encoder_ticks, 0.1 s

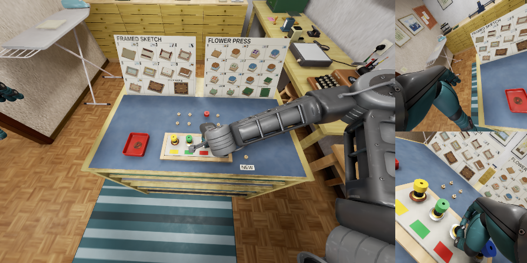R joints 109 50 -118 132 -127 78 -76, 462 -170 912, 0 0 -100, 97 -26 0, 1, tips 18 34 106, 19 57 108, 7 45 65, -10 42 57. L joints 99 53 -61 98 75 -98 40, 560 272 1213, 0 0 -100, -100 0 0, 96, tips 15 12 123, 21 -106 124, 4 -106 125, -13 -107 122. Torso joints 521. Base. Head -24 58. Camera 223 -28 1431, 49 -22 -85, -41 -91 0
3291,2616,700,3546,597,2932,1184,1,18,34,106,19,57,108,7,45,65,-10,42,57,3177,2649,1349,3168,2896,934,2508,96,15,12,123,21,-106,124,4,-106,125,-13,-107,122,521,0,0,2048,1774,2706

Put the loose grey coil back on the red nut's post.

3292,2617,701,3547,599,2933,1183,0,18,35,105,19,55,107,7,45,65,-10,41,58,3177,2649,1349,3168,2896,934,2508,96,15,12,123,21,-106,124,4,-106,125,-13,-107,122,521,0,0,2048,1774,2706
